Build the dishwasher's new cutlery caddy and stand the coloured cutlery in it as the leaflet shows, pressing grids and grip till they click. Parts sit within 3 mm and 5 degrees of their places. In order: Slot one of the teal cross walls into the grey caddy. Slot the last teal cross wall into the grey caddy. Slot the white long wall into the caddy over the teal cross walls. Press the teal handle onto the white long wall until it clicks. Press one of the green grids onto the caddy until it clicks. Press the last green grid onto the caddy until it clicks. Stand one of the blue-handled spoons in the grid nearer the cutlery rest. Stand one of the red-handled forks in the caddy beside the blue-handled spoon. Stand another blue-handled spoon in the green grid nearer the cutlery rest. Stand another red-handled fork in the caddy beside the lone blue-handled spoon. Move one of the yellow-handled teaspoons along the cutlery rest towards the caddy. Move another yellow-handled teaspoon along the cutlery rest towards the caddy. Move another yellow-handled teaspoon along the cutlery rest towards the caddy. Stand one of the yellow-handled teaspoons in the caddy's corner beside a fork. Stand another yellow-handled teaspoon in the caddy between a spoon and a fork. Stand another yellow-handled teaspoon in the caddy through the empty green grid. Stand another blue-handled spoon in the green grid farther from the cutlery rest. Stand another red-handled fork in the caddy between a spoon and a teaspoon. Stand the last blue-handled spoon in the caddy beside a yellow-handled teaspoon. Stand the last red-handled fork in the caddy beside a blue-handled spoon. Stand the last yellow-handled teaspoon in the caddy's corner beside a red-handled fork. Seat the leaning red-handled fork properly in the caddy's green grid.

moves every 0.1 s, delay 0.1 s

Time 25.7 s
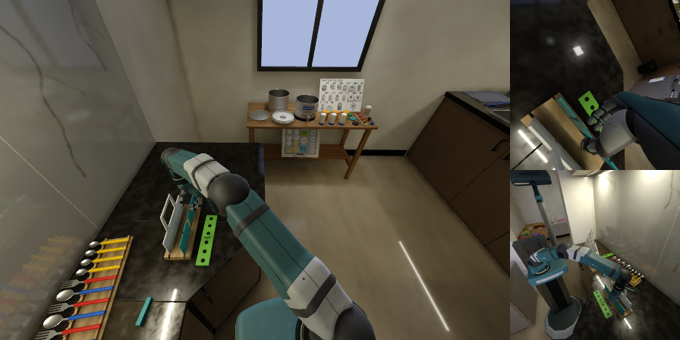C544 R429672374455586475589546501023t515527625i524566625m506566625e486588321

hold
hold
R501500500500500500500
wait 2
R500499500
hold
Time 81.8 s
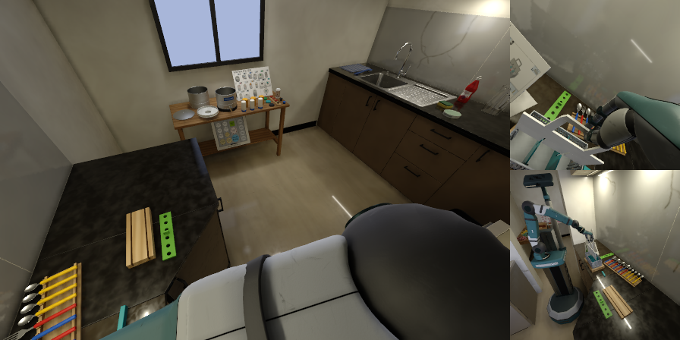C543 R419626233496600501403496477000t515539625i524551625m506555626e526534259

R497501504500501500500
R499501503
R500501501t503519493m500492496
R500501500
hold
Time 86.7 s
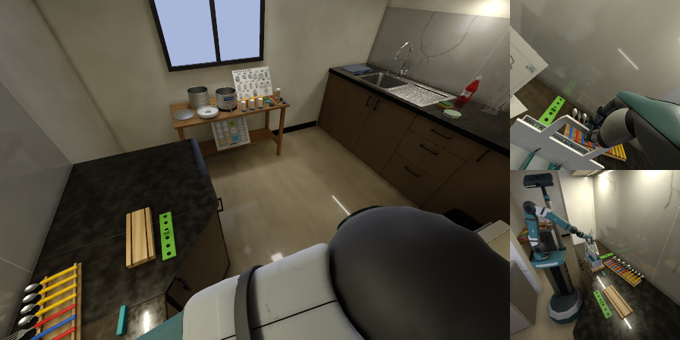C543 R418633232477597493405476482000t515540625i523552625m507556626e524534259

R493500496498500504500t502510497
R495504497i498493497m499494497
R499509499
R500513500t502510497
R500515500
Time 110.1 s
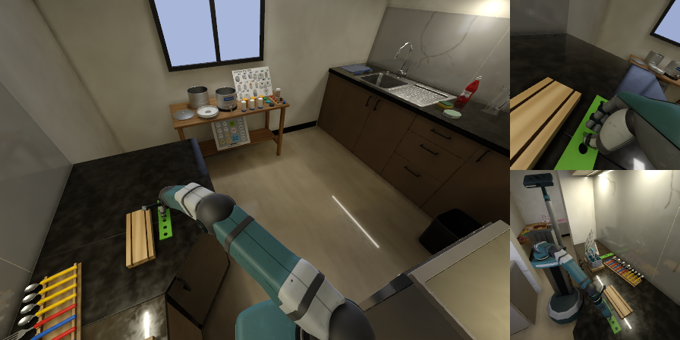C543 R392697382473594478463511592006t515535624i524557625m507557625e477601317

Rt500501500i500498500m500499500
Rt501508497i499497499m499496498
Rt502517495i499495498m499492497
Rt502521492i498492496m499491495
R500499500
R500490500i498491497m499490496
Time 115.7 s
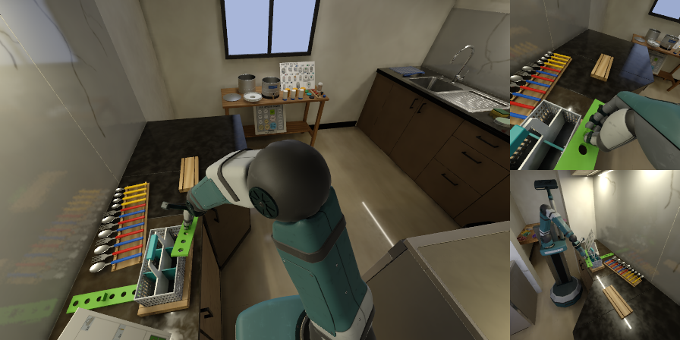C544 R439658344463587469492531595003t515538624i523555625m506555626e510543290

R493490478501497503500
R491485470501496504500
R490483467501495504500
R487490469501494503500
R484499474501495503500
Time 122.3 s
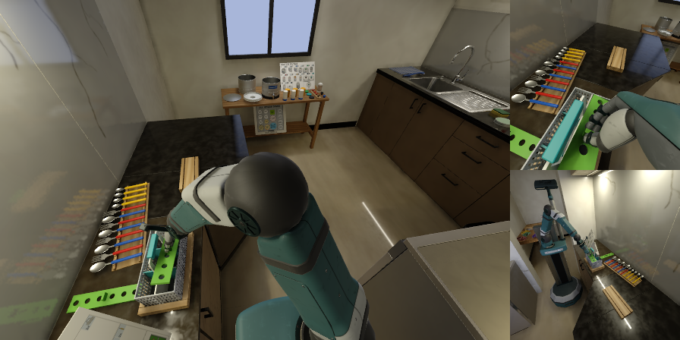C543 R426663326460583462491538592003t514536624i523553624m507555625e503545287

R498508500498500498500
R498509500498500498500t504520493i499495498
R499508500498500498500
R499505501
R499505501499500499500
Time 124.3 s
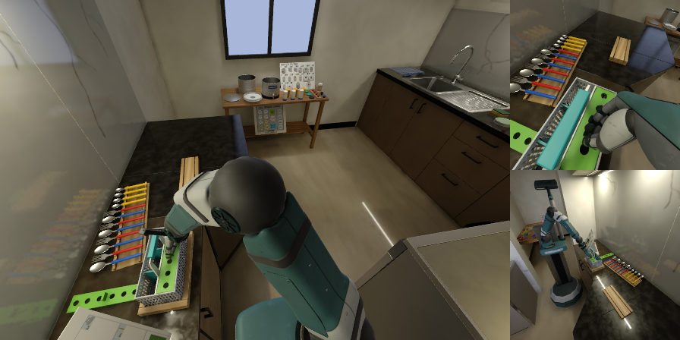C543 R425670326465584459492541591004t513532625i523548623m505554624e498549290

R501509500i499496498
R502511500t507542479i498491495m501485492
hold
R501510500498501498500
hold
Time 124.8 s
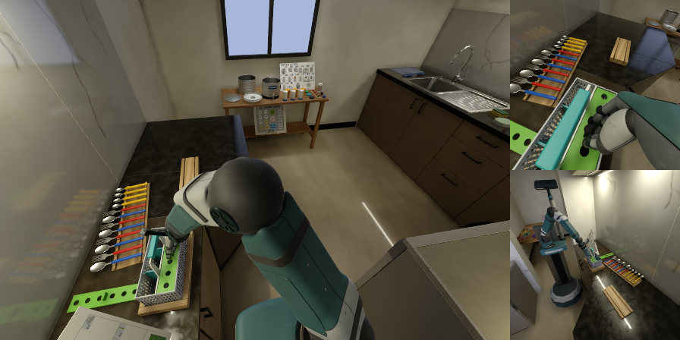C543 R425671326464584459492541591003t514531625i524546621m505552623e497549291

Ri496494497
hold
hold
R500504499i498492496
R501501499t505534486i499494497m500490495
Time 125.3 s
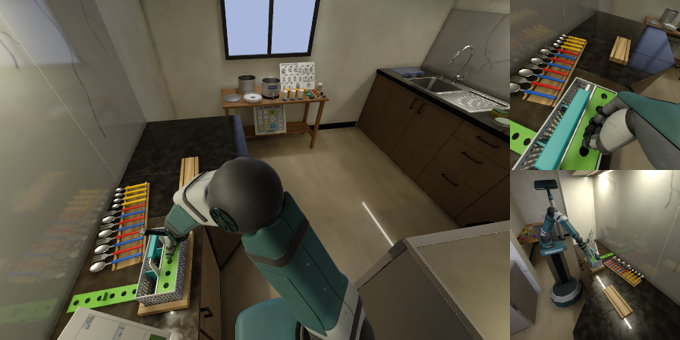C543 R425671326465584458492542591004t514531625i520547622m506552623e497549290

R500501500t501512497i500497499m500496498
R500501500t500498500i501500500m500501500
Rt500496500i501503500m499503500
Rt500495500i501504500m499505500
hold
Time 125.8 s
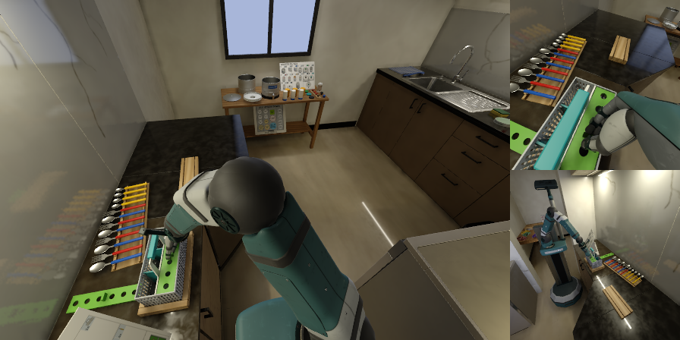C543 R425671325465584458493542590009t514527626i521548622m506553623e498549290

hold
Ri500501500m500504501
R501499500
R503493500m500505502
R505485501
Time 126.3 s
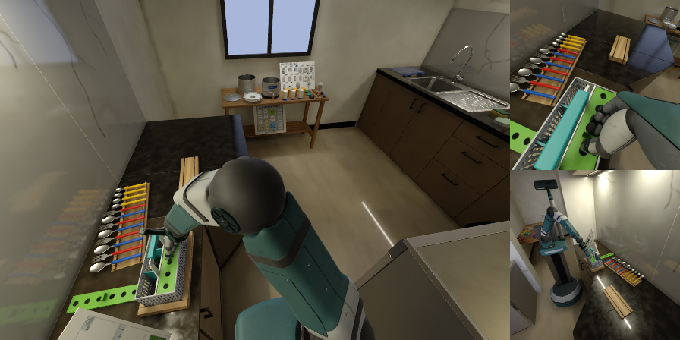C544 R426669325465584458493542590015t514525626i521551622m506558623e499548289

R507478501500501500500t501503499i501504501
R508475501t501500499i501512502m501506501
R508478501500501500500t501501499i502513503m501506501
R506483501500501500500m501506501
R503490501t501501500i501505501
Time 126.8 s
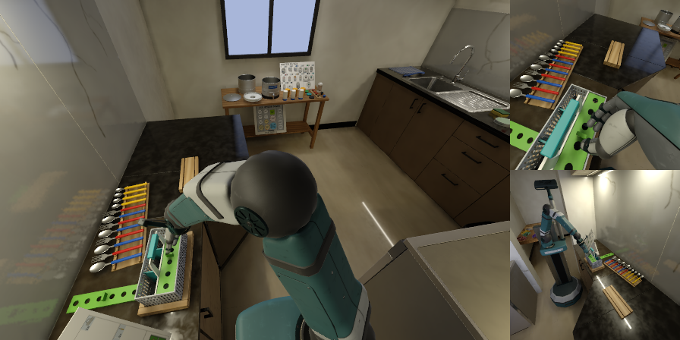C543 R430658326464584459494542591023t514526625i523564625m506565625e507543285

hold
R500500500
Rt500501500
hold
B505500500
B513500501
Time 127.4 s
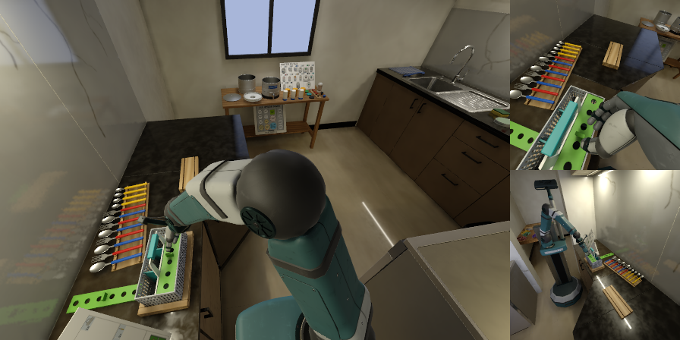C543 R430657326464584459495542591024t515527625i523566625m507566625e507542285

B522500502
B531500503
B539500504
B546500505
B552500506
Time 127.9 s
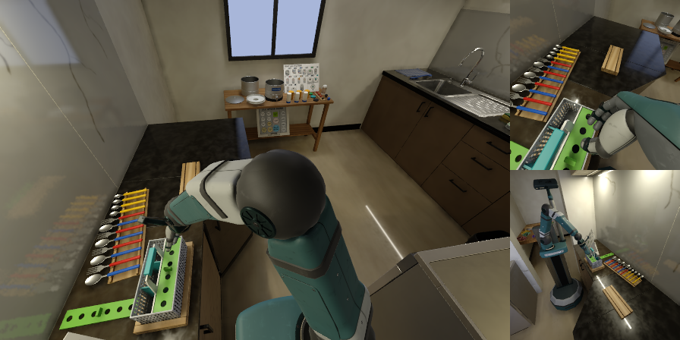C543 R430657326464584459495542591024t515527625i523566625m507566625e507542285

B558500507
B563500508
B566500508
B568500509
B568501509
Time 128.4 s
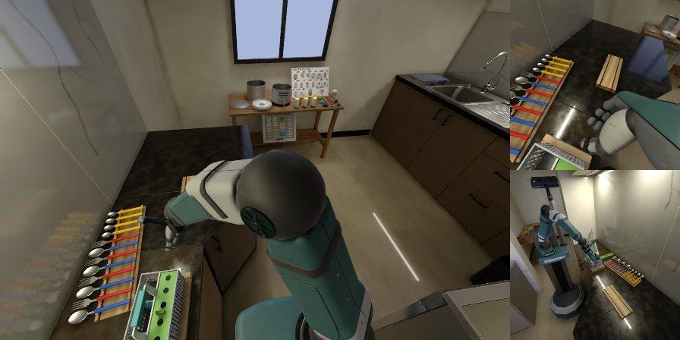C543 R430657326464584459495542591024t515527625i523566625m507566625e507542285

B567501509
B566500507
B563500507
B559501508
B553501508
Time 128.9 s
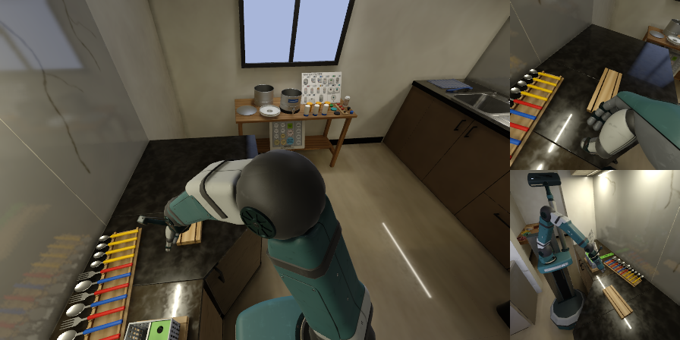C544 R430657326464584459495542590024t515527625i523566625m507566625e507542284

B547500505
B539500503
B531500504
B523500503
B514500502
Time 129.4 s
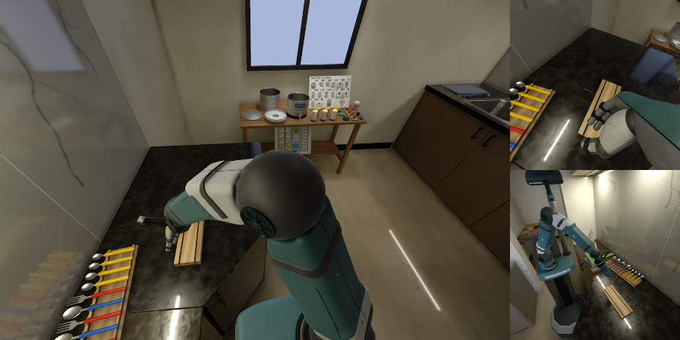C544 R430657326464584459495542591024t515527625i523566625m507566625e507542284

hold
hold
R499500497500499500500 B500500500
R495502490501495500500
R491505480502491500500
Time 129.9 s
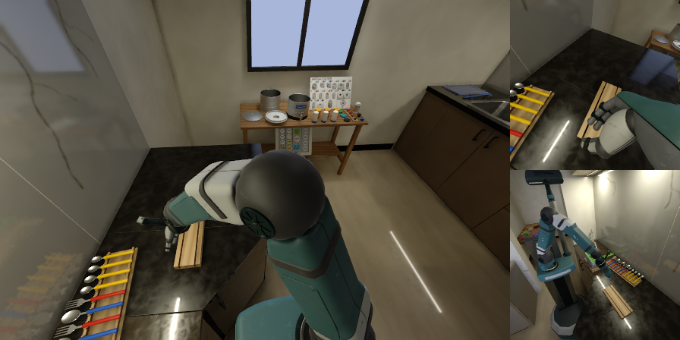C544 R429658324466584458492541591024t515527625i523566625m507566625e507542284

R486507469502487500500
R482508462503484499500
R480509459503482499500
R480508457503482500500
R480507456504482501500
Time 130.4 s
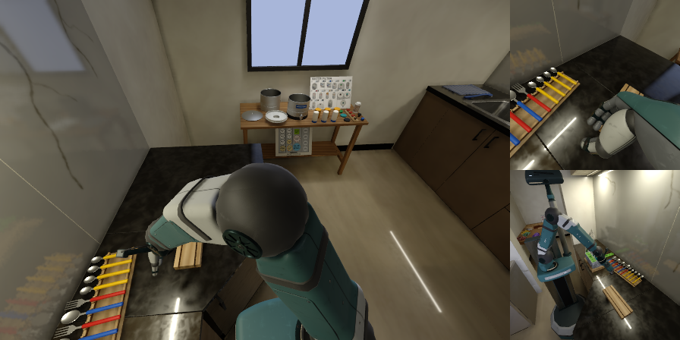C544 R420662304480587455465537586024t515527625i523566625m507566625e501544279

R479508456504482501500
R479509456503483500500
R480509455503483500500
R480508455504482501500
R480509454504482501500
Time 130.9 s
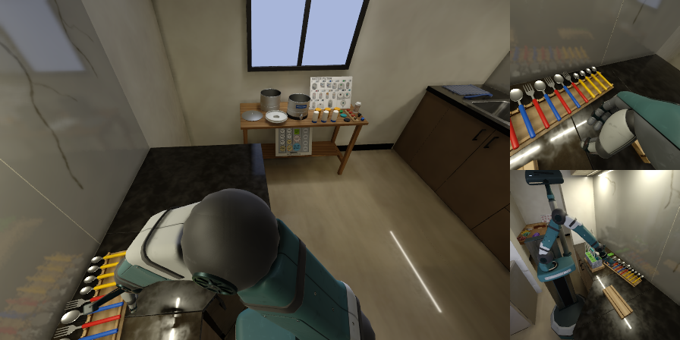C543 R410667281495590457437530572024t515527625i523566625m507566625e492548272

R479510454503483501500
R479510453504483501500
R479510453504482502500
R480511452504482502500
R479511451504483502500
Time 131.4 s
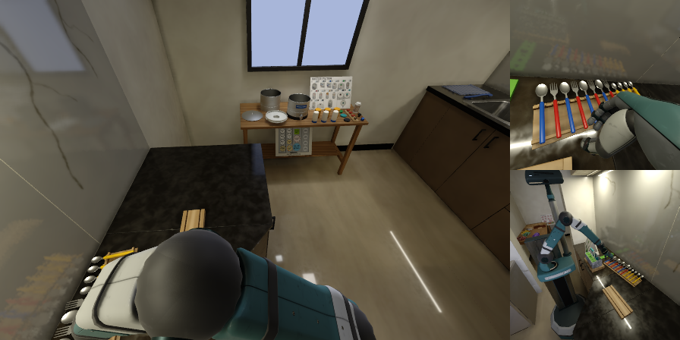C543 R398673257507593465416525548024t515527625i523566625m507566625e483555263

R479511451504483502500
R479511450504483502500
R479510450504483502500
R479508450504483503500
R478507449503484503500
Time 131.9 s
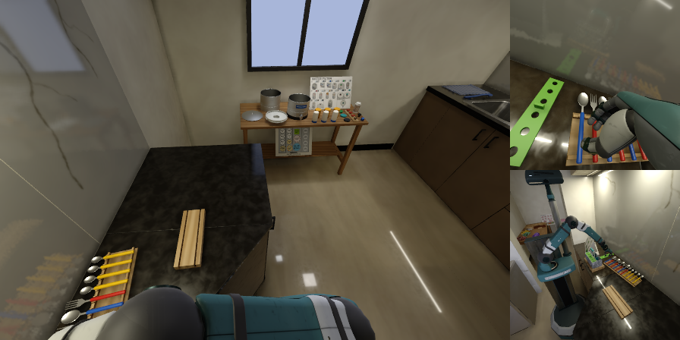C543 R387679231514596476404519520024t515527625i523566625m507566625e474565252

R479506450503485503500
R480507452503485503500
R483510458503488503500
R487513467502491502500
R491514480501495502500
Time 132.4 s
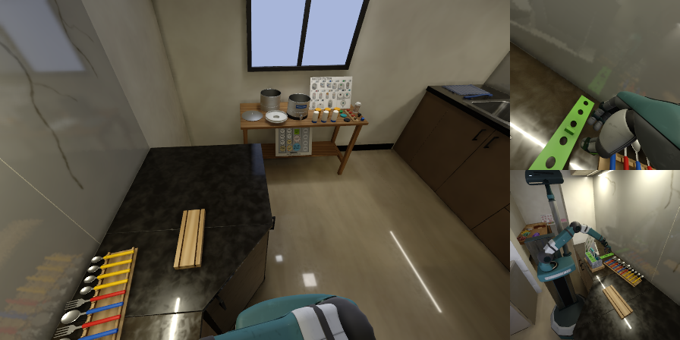C543 R377684208515598486401515496024t515527625i523566625m507566625e467579241

R496514490500498501500
R499508496
R500502499
hold
hold
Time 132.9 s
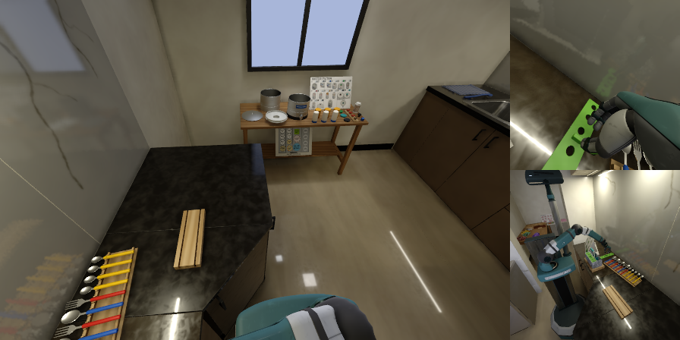C543 R375688205515598486401514494024t515527625i523566625m507566625e466583239

hold
R502510498500499500500
R505520496
R505521495500499501500
R503515496
R502509498
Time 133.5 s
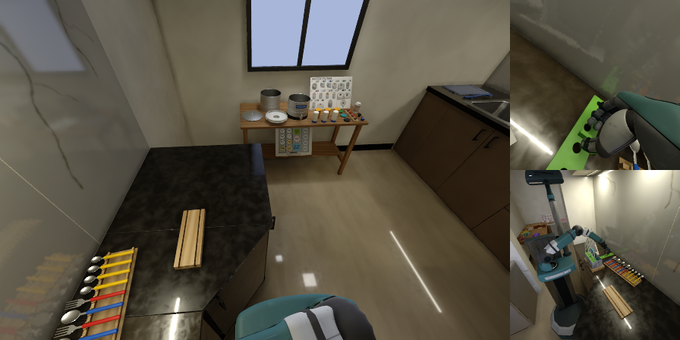C543 R377695204515598486401514493024t515527625i523566625m507566625e464587238

R501503499500500500500
hold
Rt500506500i500496500m500495500
hold
R500499501t500506500i500496500m500495500
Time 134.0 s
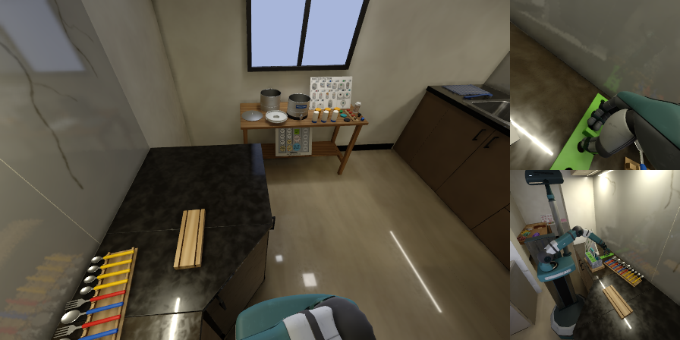C543 R377697203515598486401514493017t515531625i524563625m507563625e464588238

Rt500505500i500496500m500495500
Rt500505500i500496500m500495500
Rt500505500i500496500m500495500
Rt500505500i500495500m500495500
Rt500500499i500495500m500499500
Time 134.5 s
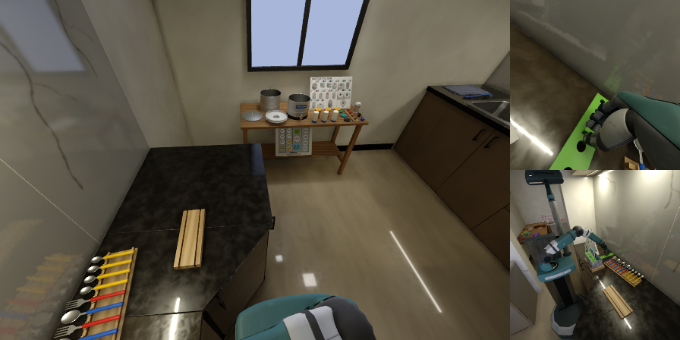C543 R377697203515598486401514493006t515536625i524558625m507557626e464588238

Rt500500499i500495500
Rt500507498i500498499m499496498
Rt501516496i499496498m499493497
Rt502523493i498493497m499490496
R500498500t502523491i498492496m499490495
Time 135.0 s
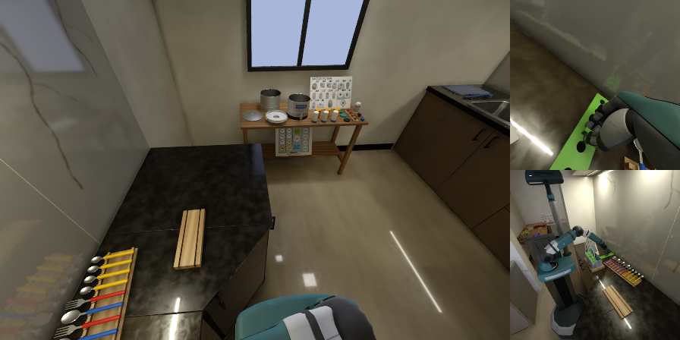C543 R377697203514598486401514493003t515538625i524556625m506556626e464588238

R500490500i498491496m499489495
R501480500
R501474500t502520492
R501475500i498490496
R500484500
